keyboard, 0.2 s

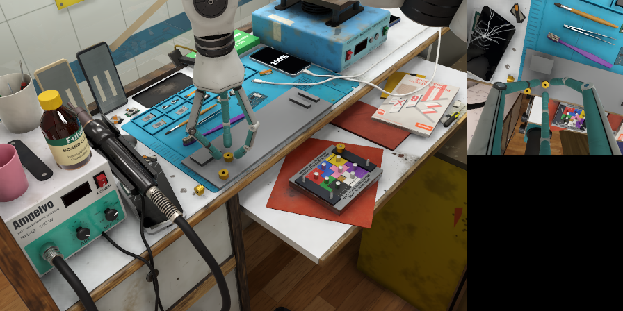R -53 521 622, 0 100 0, 87 0 49, 26, tips 0 -19 199, 17 9 199, -16 10 200. Base. Camera 1339, -5 65 76, 100 8 0

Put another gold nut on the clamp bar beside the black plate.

> f10 x1
